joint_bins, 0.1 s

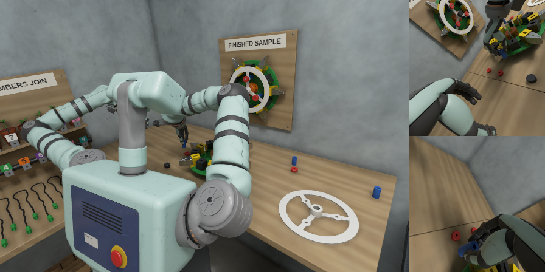R joints 142 23 -97 87 109 -74 104, 515 156 957, 0 0 -100, 96 28 0, 10, tips 13 27 105, 20 51 105, 5 47 106. L joints 115 116 -77 113 143 -79 11, 468 368 1019, -1 -1 -100, -82 57 0, 49, tips 13 -9 104, 20 -70 105, 5 -70 105. Torso joints 118. Base. Camera -178 -394 1363, 77 49 -41, 49 -87 -11

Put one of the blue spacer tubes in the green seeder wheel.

132 143 126 142 130 129 126 0 128 128 128 128 127 128 128 128 128 128 128 128 128 128 128 128 153 128 128 128 128 128 128 128 128 128 128 128 128 128
